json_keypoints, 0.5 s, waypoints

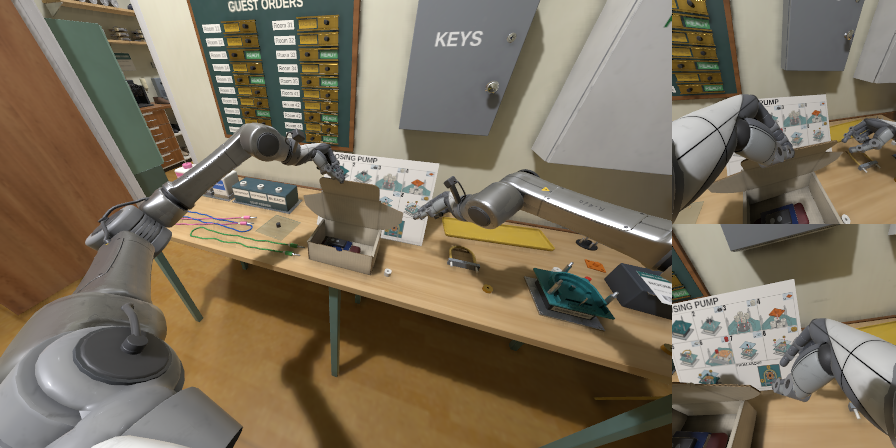R 763 78 980, 9 70 -71, 99 -12 0, 12, tips 15 31 134, 17 71 135, 7 47 81, -11 44 71. L 668 305 1089, 24 -62 -75, -97 -14 -20, 0, tips 17 -43 134, 19 -52 135, 7 -47 76, -11 -44 67. Base. Head 27 36. Camera 131 41 1361, 72 37 -59, 46 -89 0
{"right": {"points": [752.3, -6.8, 1064.2, 747.0, 79.6, 979.5, 778.4, 75.7, 979.5], "thumb": [15.3, 30.9, 134.1], "index": [16.7, 70.6, 135.2], "middle": [7.0, 46.9, 80.6], "ring": [-10.7, 43.9, 71.3]}, "left": {"points": [639.2, 379.2, 1178.9, 658.5, 303.5, 1087.2, 677.9, 306.4, 1091.1], "thumb": [17.3, -43.1, 134.4], "index": [18.6, -52.3, 134.6], "middle": [6.9, -47.0, 75.7], "ring": [-11.1, -44.4, 67.0]}, "base": [0.0, 0.0, 0.000], "head": [0.478, 0.630]}

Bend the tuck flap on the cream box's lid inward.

{"right": {"points": [754.1, -6.0, 1062.9, 748.7, 80.2, 978.1, 780.2, 76.3, 978.0], "thumb": [15.3, 31.7, 134.1], "index": [16.5, 71.0, 135.2], "middle": [6.1, 46.8, 80.2], "ring": [-10.6, 44.1, 71.4]}, "left": {"points": [607.6, 375.0, 1123.1, 633.0, 300.6, 1031.9, 652.1, 303.2, 1037.3], "thumb": [18.4, -50.7, 132.2], "index": [19.4, -46.7, 132.5], "middle": [6.9, -47.0, 75.6], "ring": [-10.8, -44.4, 67.8]}, "head": [0.477, 0.630]}
